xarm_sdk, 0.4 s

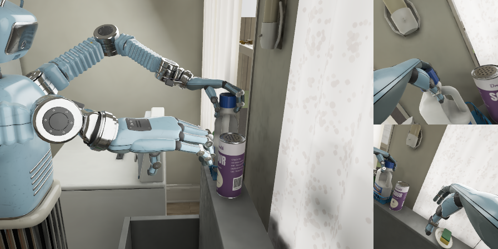R 484 -280 244, 18 31 -93, 95 18 24, 86, tips 17 38 127, 25 141 127, 6 141 128, -11 141 122, -28 144 106. L 664 123 219, 27 -25 -93, -94 12 -31, 51, tips 16 -55 128, 25 -119 127, 6 -125 127, -11 -125 123, -28 -121 106. Camera 468 -804 518, 6 93 -35, 100 -7 1
right.set_servo_cartesian([484.0, -279.6, 244.2, 165.4, -15.4, 104.4])
right.set_gripper_position(677)
right.move_thumb(16.7, 38.0, 127.3)
right.move_index(24.6, 140.5, 127.2)
right.move_middle(6.5, 140.6, 127.6)
right.move_ring(-11.1, 140.7, 122.2)
right.move_little(-28.0, 144.1, 106.3)
left.set_servo_cartesian([664.4, 123.3, 218.7, -161.8, -11.5, -101.0])
left.set_gripper_position(399)
left.move_thumb(16.4, -55.0, 128.0)
left.move_index(24.8, -119.1, 127.4)
left.move_middle(6.3, -125.3, 127.3)
left.move_ring(-11.4, -125.0, 122.5)
left.move_little(-28.1, -120.6, 106.1)

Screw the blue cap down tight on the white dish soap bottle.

right.set_servo_cartesian([483.9, -279.4, 244.3, 165.3, -15.4, 104.4])
right.set_gripper_position(679)
right.move_thumb(16.6, 38.1, 127.3)
right.move_index(24.6, 140.6, 127.1)
right.move_middle(6.5, 140.5, 127.6)
right.move_ring(-11.1, 140.6, 122.2)
left.set_servo_cartesian([664.5, 123.7, 218.2, -161.8, -11.5, -101.0])
left.set_gripper_position(247)
left.move_thumb(16.4, -73.8, 126.0)
left.move_index(23.7, -107.1, 126.2)
left.move_middle(6.3, -115.8, 126.1)
left.move_ring(-11.5, -121.1, 122.5)
left.move_little(-27.1, -118.6, 106.1)
